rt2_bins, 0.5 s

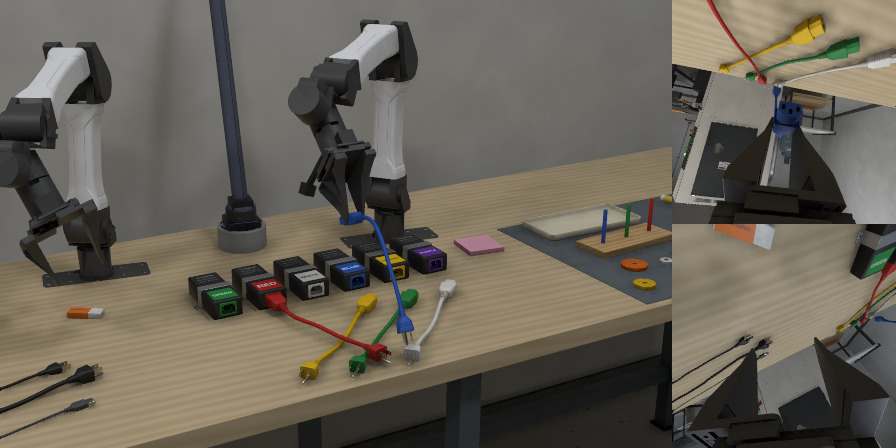R 332 -342 122, 47 36 -80, -18 93 32, 75. L 368 116 172, 75 13 -65, -16 99 1, 26. Camera 1884 -395 719, -90 28 -33, 31 95 -1

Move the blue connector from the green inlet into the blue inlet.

0 128 128 128 128 128 128 0 115 162 65 125 163 131 200
